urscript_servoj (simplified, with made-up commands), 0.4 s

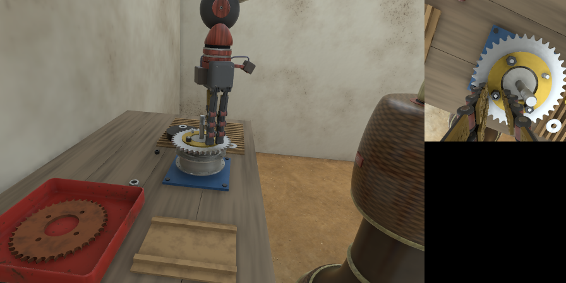R joints -19 26 33 81 0 40 -18, 609 199 129, -1 0 -100, 60 -80 0, 22. Torso joints 290. Camera 465 744 356, 23 -89 -40, -96 -28 6
servoj([-0.3290, 0.4553, 0.5749, 1.4182, 0.0000, 0.6935, -0.3105])
rq_move(212)
set_torso([0.290])

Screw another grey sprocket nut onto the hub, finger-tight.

servoj([-0.3298, 0.4564, 0.5746, 1.4162, -0.0032, 0.6964, -1.1883])
